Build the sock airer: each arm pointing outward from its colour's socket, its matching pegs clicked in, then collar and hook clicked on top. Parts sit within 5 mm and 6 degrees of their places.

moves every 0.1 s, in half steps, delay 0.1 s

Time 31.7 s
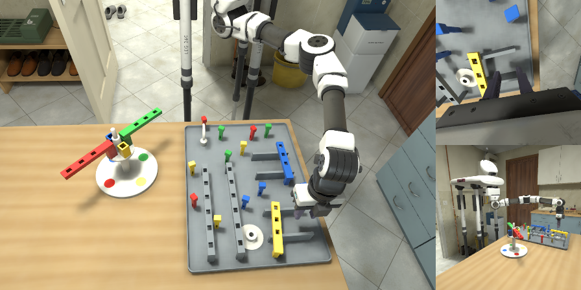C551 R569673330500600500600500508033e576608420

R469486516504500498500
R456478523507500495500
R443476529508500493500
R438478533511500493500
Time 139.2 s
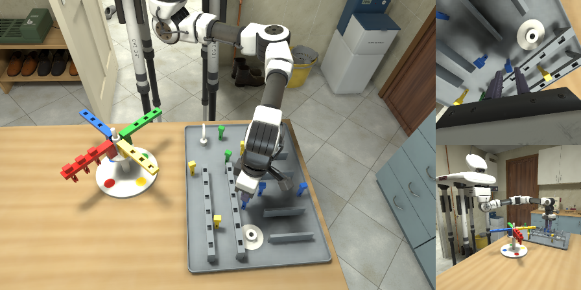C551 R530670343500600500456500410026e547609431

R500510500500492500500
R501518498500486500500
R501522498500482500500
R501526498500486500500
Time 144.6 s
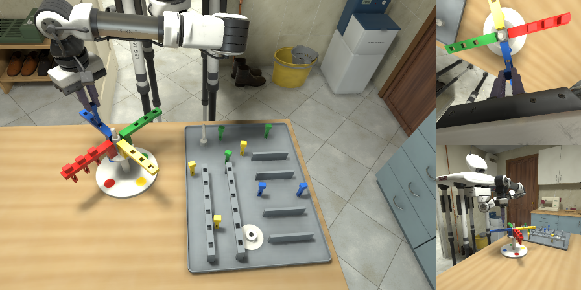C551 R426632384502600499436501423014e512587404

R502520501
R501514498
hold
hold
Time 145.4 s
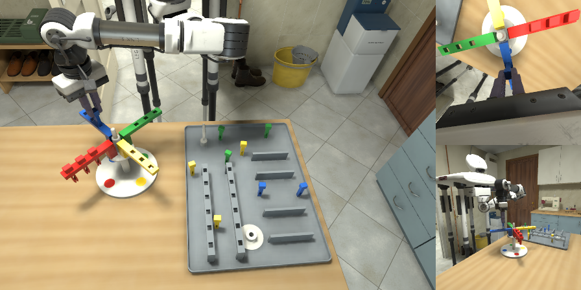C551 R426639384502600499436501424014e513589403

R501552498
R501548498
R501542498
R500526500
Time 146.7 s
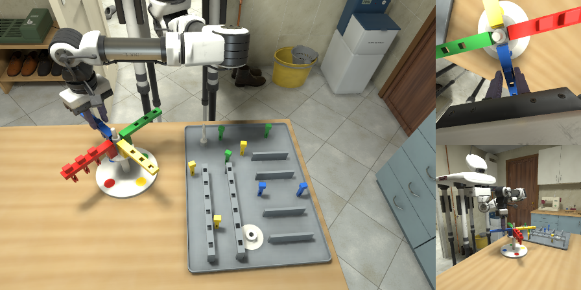C551 R427648384502600499436501423026e514594402

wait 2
R500488500
R502474501
R511452499
R526440493
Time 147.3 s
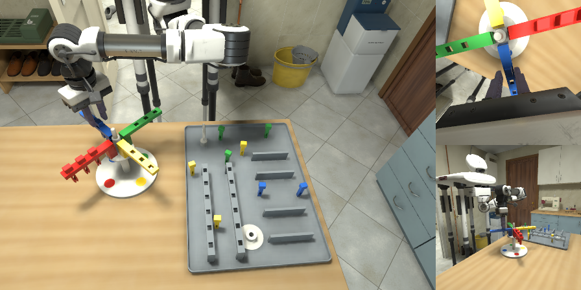C551 R427645384502600499436501423026e514593403

R558446485500494500500
R590466477500490500500
R608488474500486500500
R612502472500484500500
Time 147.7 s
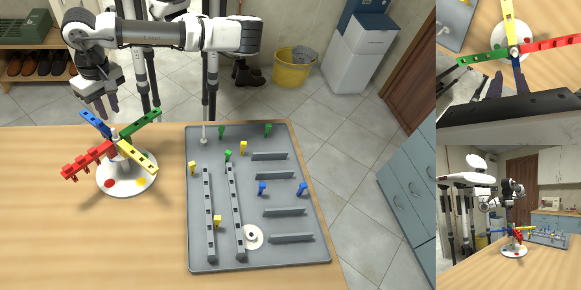C551 R440635380502600499439500421026e522590409

R611510471500482500500
R611514471500482500500
R612516472500482500500
R612514472500482500500
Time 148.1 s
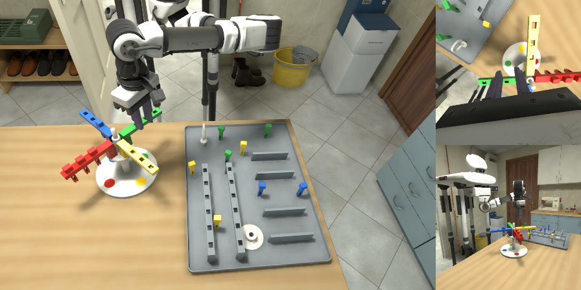C551 R463637374501600499450500414026e536595421

R611514471501482498500e541498561
R611514471501482498500e531482561
R611514471500482500500e529490557
R612514472500482500500e526510544
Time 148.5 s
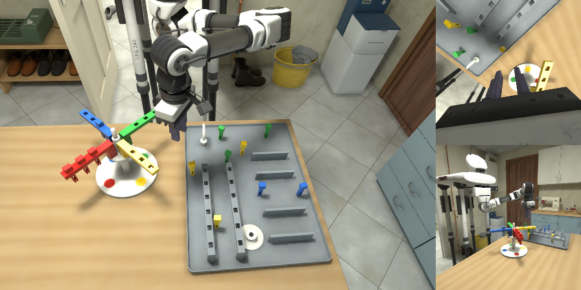C551 R486640368501600500461501408026e545596433

R611514471500482500500
R611516471500482500500
R609518472500482500500
R611522473498482499500
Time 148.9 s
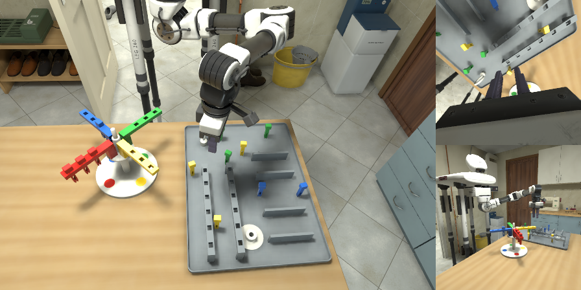C551 R509643362500600500473500404026e549599441

R609528472498480499500
R604538473500482500500
R595554474500484500500
R584568478500486500500
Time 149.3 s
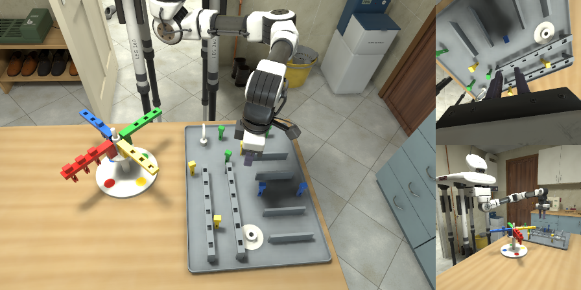C551 R531650357500600501486501401026e552603444

R562576483498488499500
R537578489
R517562495498498499500
R507540498
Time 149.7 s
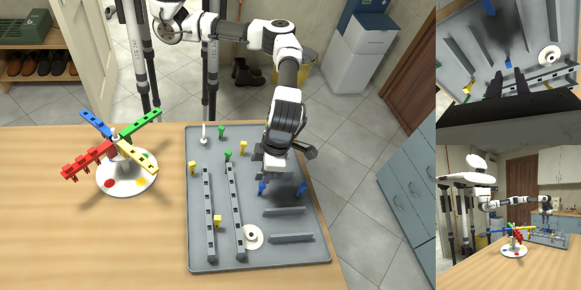C551 R543666354500600500493500400026e553610443

R501520498
R498510499
R497504500
R499502502
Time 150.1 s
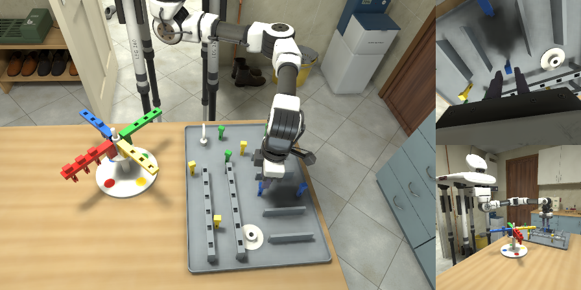C551 R543670353500600500493500400026e553613443

hold
hold
hold
R498506499502498501500
R498514499502496501500
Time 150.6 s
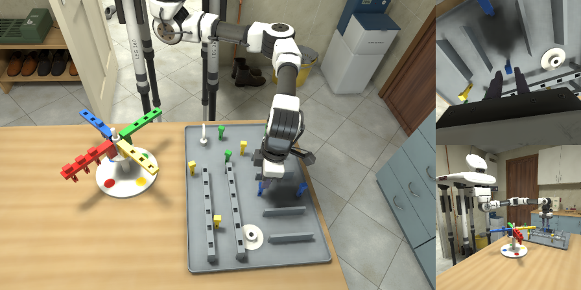C551 R543670354500600500493500400026e553613444

R499524502500494500500
R499528502500494500500
R500524500
R498518499
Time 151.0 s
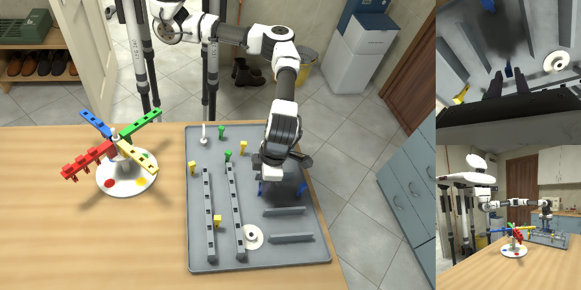C551 R543675354500600500497500400026e553615444

R500510500
hold
hold
R500500500500500500474
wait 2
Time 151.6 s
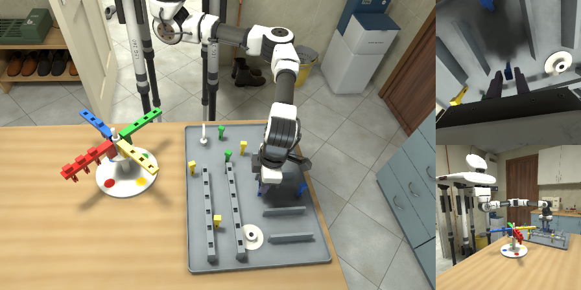C551 R543676354500600500497500400026e553617443

hold
hold
hold
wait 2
R500488500
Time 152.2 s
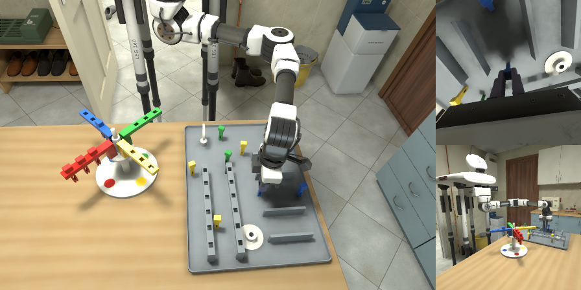C551 R543676354500600500497500400014e553617443

R499472502
R495446503500502500500
R486426504
R468410508500506500500
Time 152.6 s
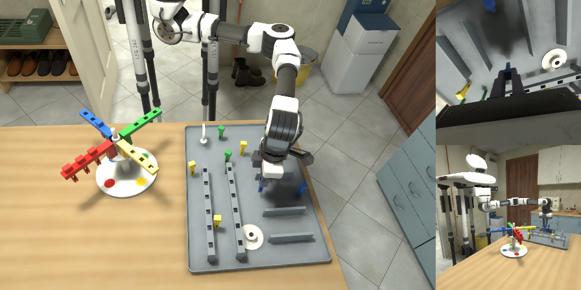C551 R542669354500600500496500400014e553614444

R448408514500510500500
R427418521500514500500
R416430525500516500500
R406444528500518500500
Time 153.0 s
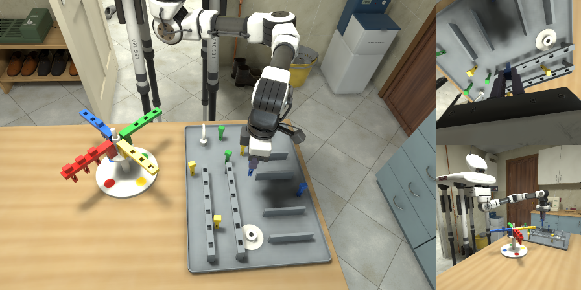C551 R530651357500600500489500401014e552604444

R401452528502518501500
R395462529502518501500
R394468530500516500500
R394474530500516500500
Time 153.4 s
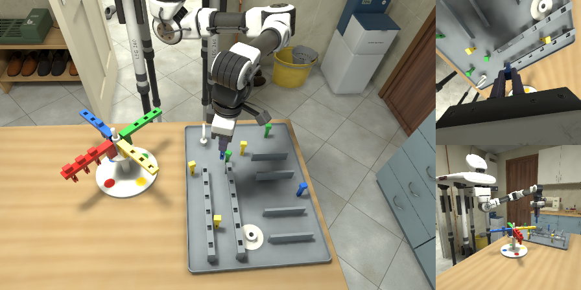C551 R510642363500600500476500403014e550598443

R394476530500518500500
R391478531502518501500
R391478531500518500500
R392478529500518500500
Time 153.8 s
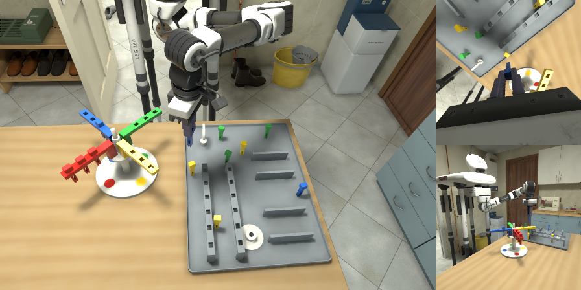C551 R487636370501600500464500407014e547594438

R394478530500518500500
R393478532500516500500
R391478531500516500500
R391476531502518501500
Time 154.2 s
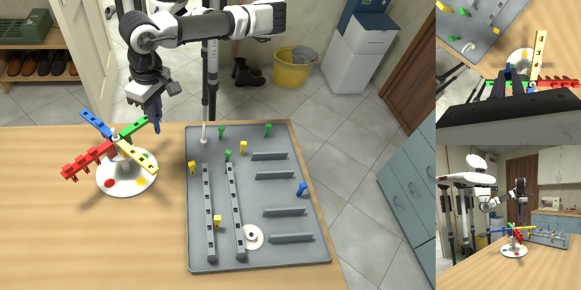C551 R468633375502600500454500411014e539588429

R394478530502518501500
R393478532500518500500
R391478531500516500500
R391482531500516500500e423502433
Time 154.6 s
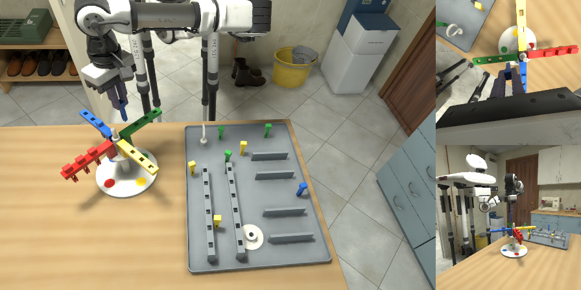C551 R443627383502600500442501418014e527583418

R395492529500514500500e422512435
R410512526e430508449
R431530519500504500500
R460534512
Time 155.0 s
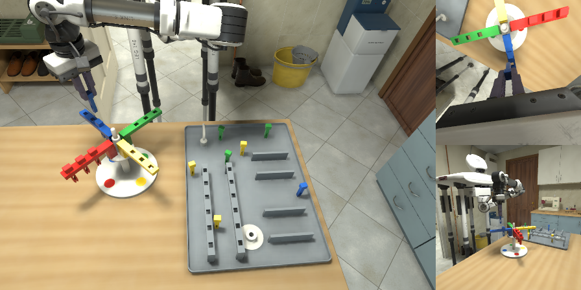C551 R423627388503600499436501423014e511582406

R486532504
R500520500
R501510498
hold
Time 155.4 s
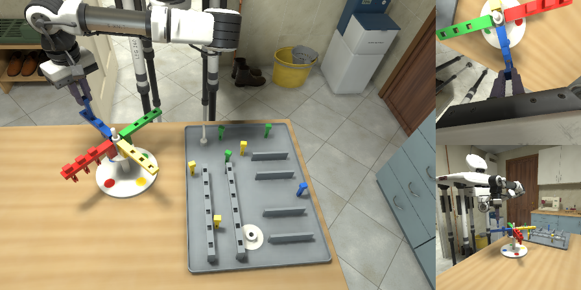C551 R420633389502600500436501423014e507584403

hold
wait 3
R500506503
R500510503
R502518501
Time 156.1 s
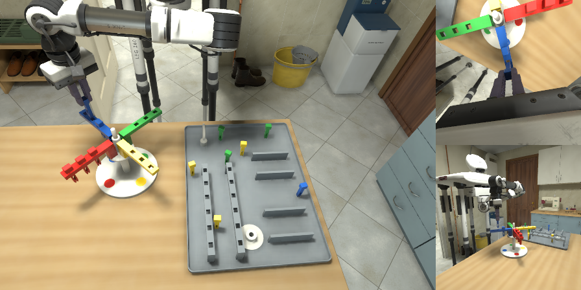C551 R420633389502600499436501424014e507584403

R500520500
R500514500
hold
hold
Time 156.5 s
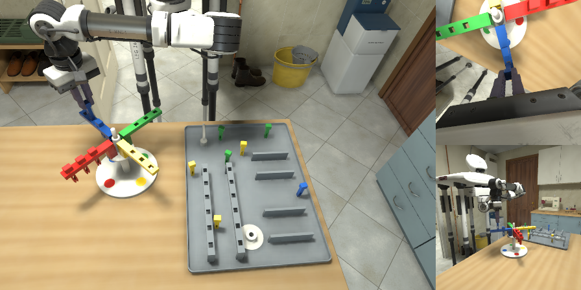C551 R420637390502600499436501423014e508586402

R500520500
R500540500
R500554500
R500554500
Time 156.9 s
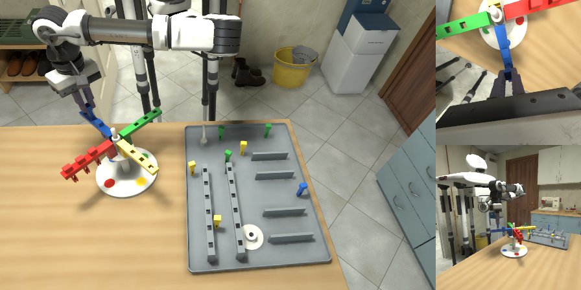C551 R420640390502600499436501423014e508587402

R500550500
R500542500
R500526500502500501500
hold
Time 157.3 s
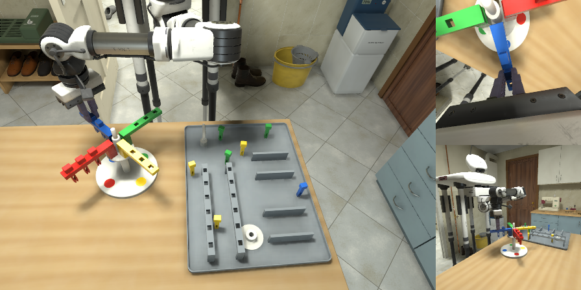C551 R420649389502600499436501423014e508591400

hold
R500510500
R500502500502500501512
hold
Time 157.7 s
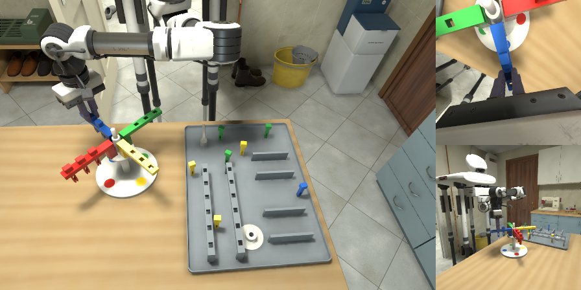C551 R420649389502600499436500424014e508591400

hold
R500502500
R500498500
hold
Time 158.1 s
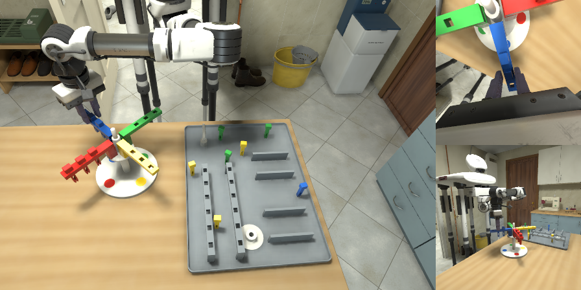C551 R420649389502600499435501424026e509591400

hold
hold
R500488500
R502476501
R511462499
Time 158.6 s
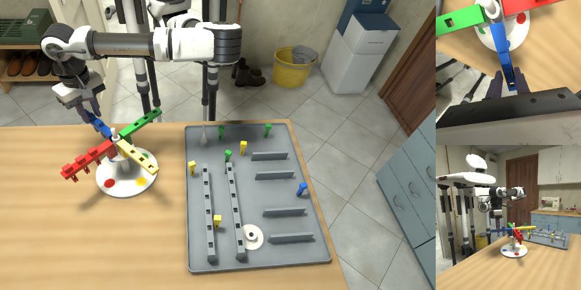C551 R420648389502600499436501424026e509591401

R528458494
R558468485500496500500
R586486479500492500500
R603502477500486500500
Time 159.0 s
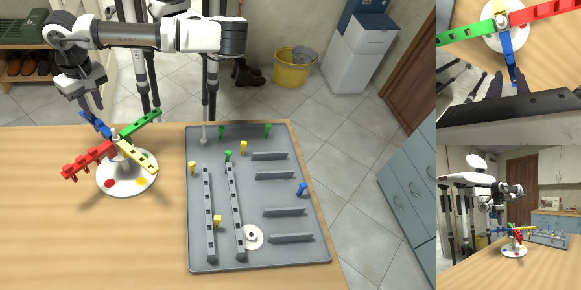C551 R426641388502600499436500423026e514588404

R608510477500482500500
R610514475500480500500
R610514475500478500500
R610516475501478498500
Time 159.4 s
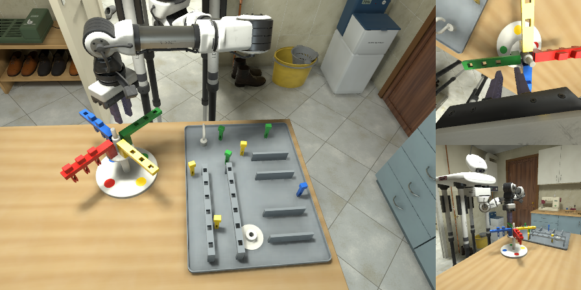C551 R447642383501600499446500416026e531593416

R608516477501478498500
R608514474500478500500
R608514474500478500500
R608516477500478500500
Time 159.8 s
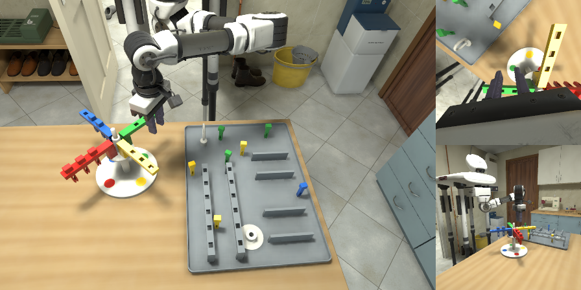C551 R470645378501600500460500409026e543597429

R610516475500478500500
R610514475500478500500
R608514474500478500500
R607514475500478500500
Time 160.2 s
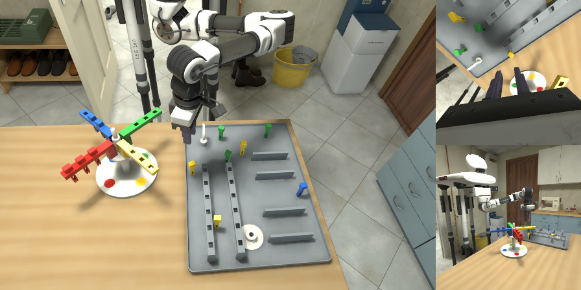C551 R492648373500600500474500403026e550601441

R607514475498478499500
R608514477498478499500
R610514475500478500500
R610516475500478500500
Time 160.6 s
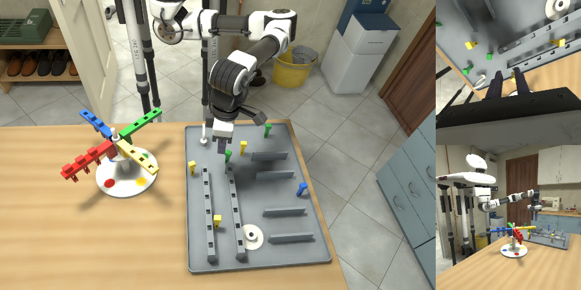C551 R515651368500600500490500401026e554604448

R607516475500478500500
R607514475498478499500
R607514475500478500500
R610516475500478500500
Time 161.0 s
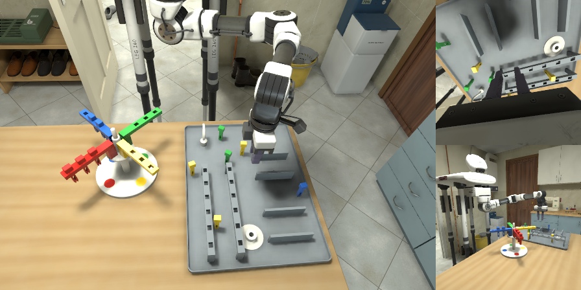C551 R537654362500600500506500400026e555607450

R608518474500478500500
R605522474498480499500
R600528475498484499500
R583544479498490499500
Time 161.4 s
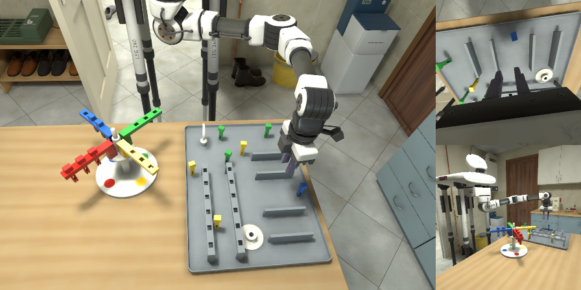C551 R560658357499600500521501402026e554609447

R562552483
R533548491500498497500
R511534496
R501518498
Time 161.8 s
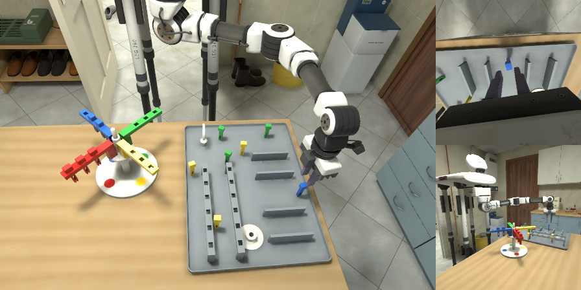C551 R573667354499600500526500403026e553614442

R501510498
hold
hold
R497500500
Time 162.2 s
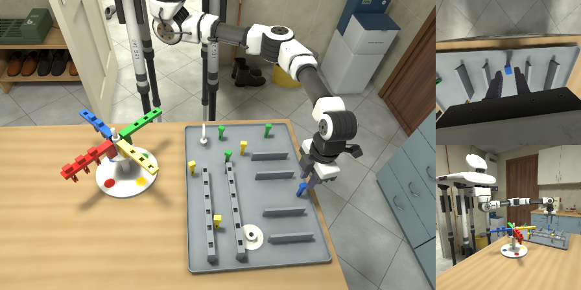C551 R574670354500600500526500403026e553615442

hold
hold
hold
R500512500
R497524500500500503500
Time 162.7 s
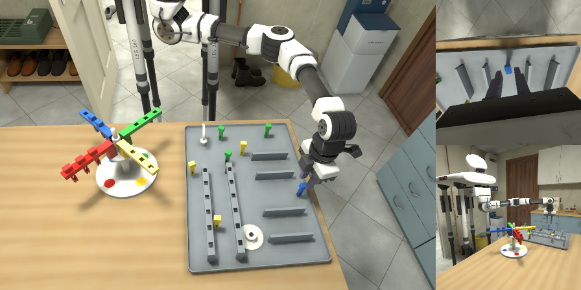C551 R573670354500600500526500403026e553615442

R497530500
R500526500
R500516500
hold
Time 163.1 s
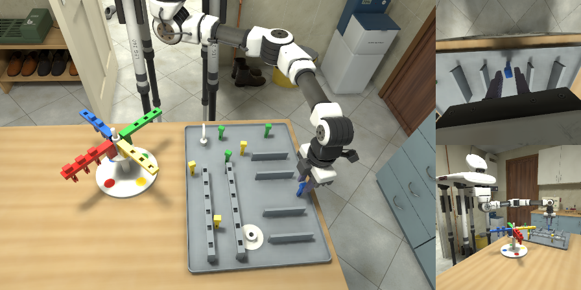C551 R573675354499600500526500403026e553618442

hold
R500500500500500500474
hold
hold
hold
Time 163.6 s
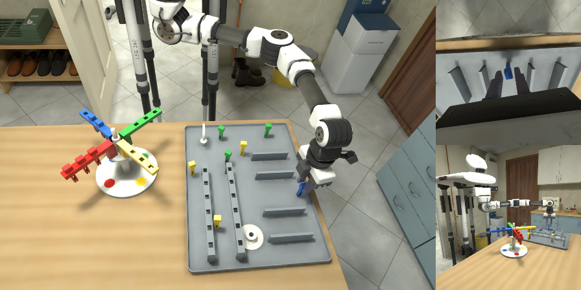C551 R573676354499600500526500403020e553618442

hold
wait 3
R500488500
R500474500
R494446501
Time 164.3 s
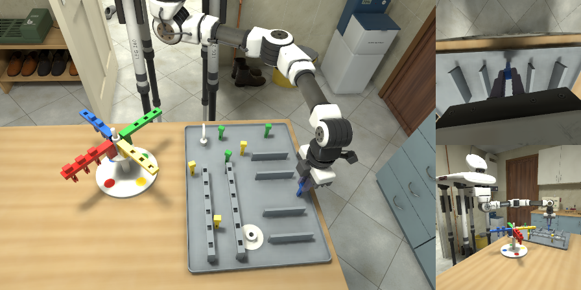C551 R573675354499600500526500403014e553618442

R486426504500502500500
R467410509500506500500
R446410516500510500500
R425420520501514498500
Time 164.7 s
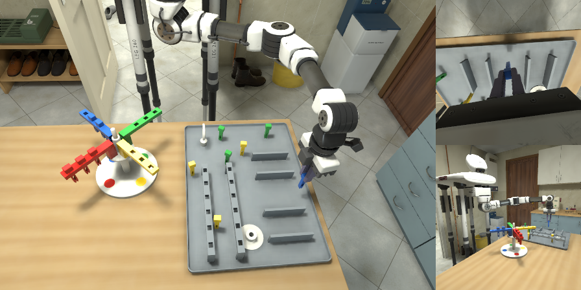C551 R570662355499600500524500403014e553611443

R410432523501518498500
R403446525502520501500
R398458526502520501500
R393468528502520501500
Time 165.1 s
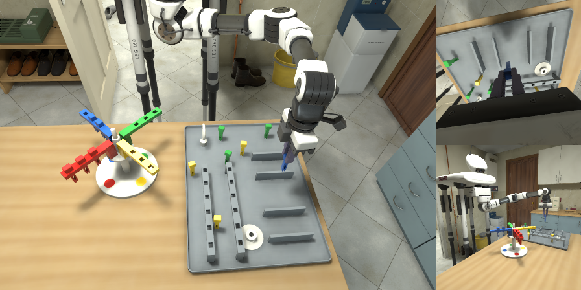C551 R553647359500600500513500401014e553603449

R391474528500520500500
R389478527500520500500
R389482527502520501500
R389484527502520501500
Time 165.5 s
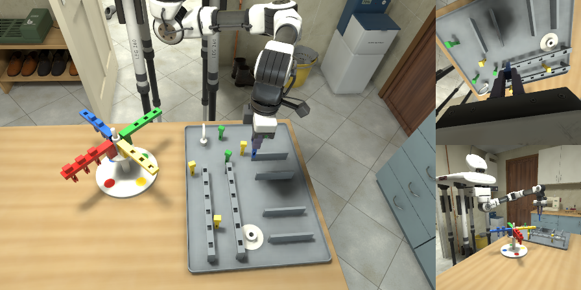C551 R531641365501600500499500400014e553599451

R389484527500520503500
R389482527499520502500
R388482528500522500500
R389484527500522500500
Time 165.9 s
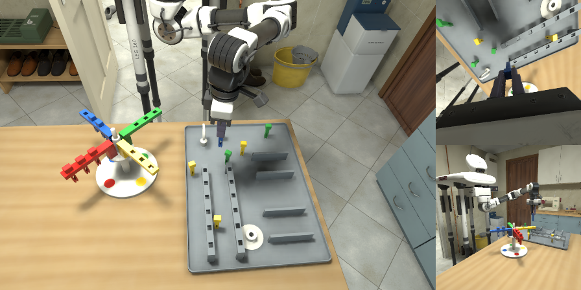C551 R508637371500600500484500401014e551596448

R389484527502520501500
R391482528502520501500
R391482528500520500500
R391482528500520500500
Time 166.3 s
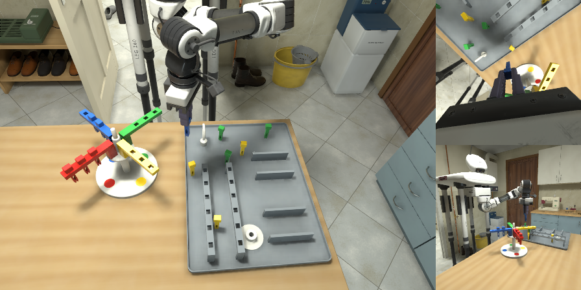C551 R485634377501600500470501405014e547591440

R389482529502520501500
R389482527502520501500
R389484527500520500500
R391484528499520502500
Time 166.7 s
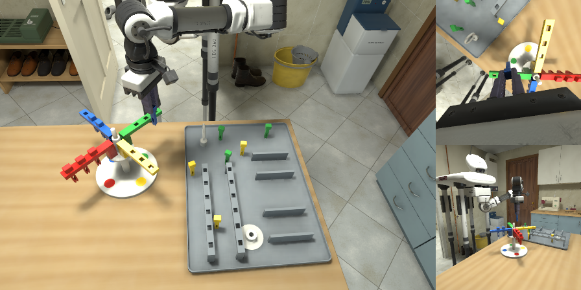C551 R462630382501600501456501410014e538586428

R391482528499520502500
R391480528502520501500e426502426
R391482528500520500500e418508424
R389490527500516500500
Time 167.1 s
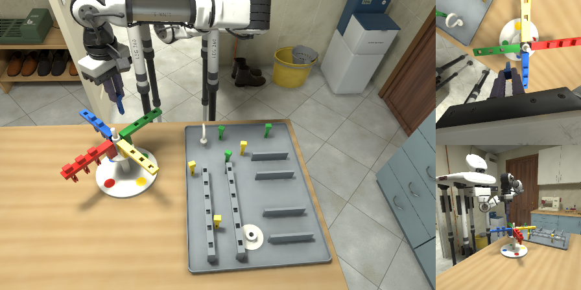C551 R440626388501600500444501417014e524582415

R393498528500512500500
R409514524502508501500e422514448
R429532518500506503500e439534451
R461538507e467532468
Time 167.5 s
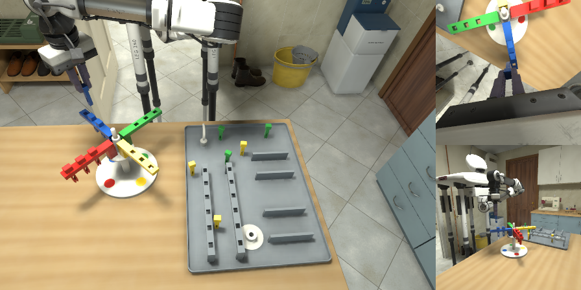C551 R418626394502600500436501423014e506582403

R485532503
R499520502
R501510498
hold
